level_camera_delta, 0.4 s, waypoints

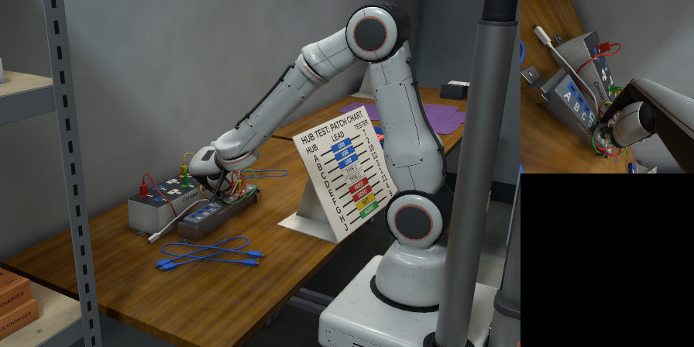R -105 600 1433, 25 78 58, -81 -15 56, 0, tips 16 51 176, 24 76 177, 9 63 92, -14 60 82, -31 58 74. Base. Camera 1560, 0 36 93, 100 -1 0

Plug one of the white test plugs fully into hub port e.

R487499486t504506498i500497499m500500500r500500500l500500499 B500500500
